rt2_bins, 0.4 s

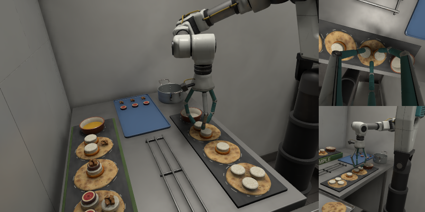R 380 -149 63, 0 0 -100, -35 -94 0, 47, tips 0 -30 199, 26 15 199, -27 14 200. Base. Camera 757 447 499, -30 -84 -45, -93 37 -7

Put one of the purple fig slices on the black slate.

0 146 59 126 128 129 82 184 128 127 128 128 128 128 128 129 128 128 128 128
